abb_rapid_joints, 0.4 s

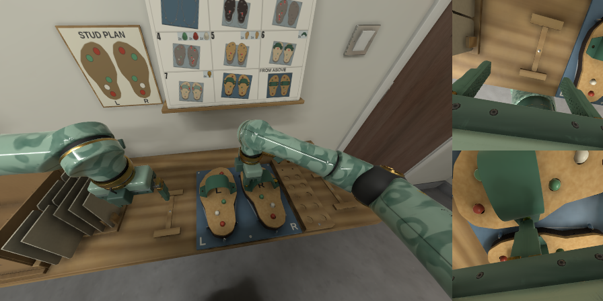R joints 76 21 -72 93 111 -123 11, 499 -72 60, 0 1 -100, -99 -15 0, 0. L joints 109 59 -100 137 -128 101 56, 386 222 138, 14 1 -99, 15 -99 1, 110. Torso joints 275. Base. Head 0 43. Camera 176 0 508, 74 0 -68, 0 -100 0
T_ROB_R: MoveAbsJ [75.8,20.8,-71.5,93.3,110.9,-123.4,11.3], vmax, fine, tool0;
T_ROB_R: g_MoveTo 0.0;
T_ROB_L: MoveAbsJ [109.2,58.9,-100.3,137.4,-128.1,101.0,55.9], vmax, fine, tool0;
T_ROB_L: g_MoveTo 109.7;
Set_torso [274.8];
Set_base [0.0,0.0,0.0];
Set_head [0.0,42.5];

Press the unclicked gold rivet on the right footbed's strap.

T_ROB_R: MoveAbsJ [75.2,20.4,-71.8,92.6,109.9,-123.2,10.9], vmax, fine, tool0;
T_ROB_R: g_MoveTo 0.5;
T_ROB_L: MoveAbsJ [109.2,58.8,-100.3,137.3,-128.1,101.0,55.9], vmax, fine, tool0;
T_ROB_L: g_MoveTo 110.0;
Set_base [-0.1,-0.1,0.0];
Set_head [-0.1,42.6];
